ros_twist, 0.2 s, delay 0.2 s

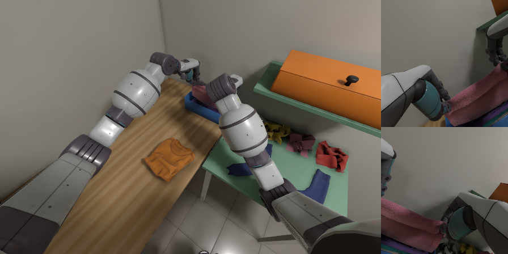R 721 -279 212, 29 -22 -93, 63 -69 36, 0, tips 24 55 150, 29 77 154, 6 70 155. L 863 -125 217, 21 -30 -93, -66 66 -36, 0, tips 22 -37 153, 30 -59 154, 6 -56 152. Base. Head -7 51. Camera 156 -9 695, 62 -8 -78, -12 -99 0

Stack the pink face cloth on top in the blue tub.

right_twist: {linear: {x: -0.002, y: -0.001, z: -0.014}, angular: {x: 0.03, y: 0.02, z: 0.02}}
right_gripper: {position: 0.000}
right_thumb: {thumb_x: 0.000, thumb_y: 0.000, thumb_z: 0.000}
right_index: {index_x: 0.000, index_y: 0.000, index_z: 0.000}
right_middle: {middle_x: 0.000, middle_y: 0.000, middle_z: 0.000}
left_twist: {linear: {x: 0.000, y: 0.000, z: -0.016}, angular: {x: 0.03, y: 0.03, z: 0.00}}
left_gripper: {position: 0.000}
left_thumb: {thumb_x: 0.000, thumb_y: 0.000, thumb_z: 0.000}
left_index: {index_x: 0.000, index_y: 0.000, index_z: 0.000}
left_middle: {middle_x: 0.000, middle_y: 0.000, middle_z: 0.000}
cmd_vel: {linear: {x: 0.000, y: 0.000}, angular: {z: 0.00}}
head: {pan: 0.00, tilt: 0.00}
